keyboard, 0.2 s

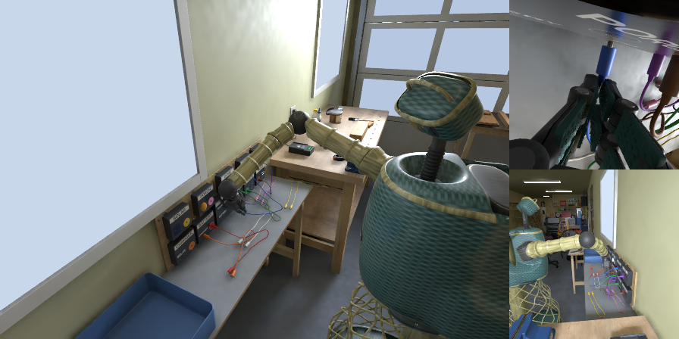R -90 885 1178, 20 87 46, 46 -50 73, 5. Base. Camera 942, -1 48 88, 100 2 0

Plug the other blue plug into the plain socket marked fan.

> a3 w2 x5
